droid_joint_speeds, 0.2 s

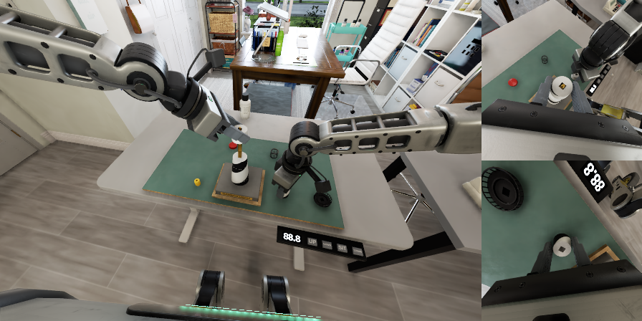R joints 90 33 -112 109 -98 69 -153, 386 -113 31, 0 0 -100, -77 64 0, 37. L joints 124 42 -124 123 -79 25 8, 414 27 229, 28 -65 -71, -92 -39 0, 37. Torso joints 333. Base. Head 4 49. Camera 118 5 469, 65 4 -75, 7 -100 0

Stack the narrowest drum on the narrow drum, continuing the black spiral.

[0.00, 0.01, 0.00, 0.00, 0.01, 0.00, -0.02, 0.69, -0.40, -0.02, -0.06, 0.03, -0.85, -0.17, 0.51, 0.70, -0.003, 0.000, 0.000, 0.00, 0.00, 0.00]
